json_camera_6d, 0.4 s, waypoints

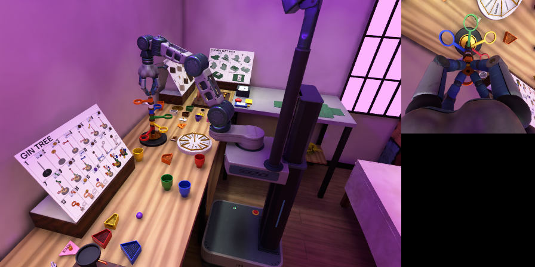R -282 -231 1318, -4 86 51, -40 46 -80, 18, tips 0 -19 156, 19 0 156, 0 19 156, -19 0 156. Base. Camera 802, 4 -86 -51
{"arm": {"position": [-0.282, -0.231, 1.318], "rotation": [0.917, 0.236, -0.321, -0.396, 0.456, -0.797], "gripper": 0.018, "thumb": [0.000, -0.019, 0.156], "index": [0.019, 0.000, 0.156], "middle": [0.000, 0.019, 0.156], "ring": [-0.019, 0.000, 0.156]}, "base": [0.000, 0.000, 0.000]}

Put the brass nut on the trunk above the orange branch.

{"arm": {"position": [-0.282, -0.224, 1.323], "rotation": [0.917, 0.236, -0.322, -0.397, 0.456, -0.797], "gripper": 0.004, "thumb": [0.000, 0.001, 0.146], "index": [-0.013, -0.002, 0.136], "middle": [0.000, -0.014, 0.134], "ring": [0.013, -0.002, 0.135]}, "base": [0.000, 0.000, 0.000]}
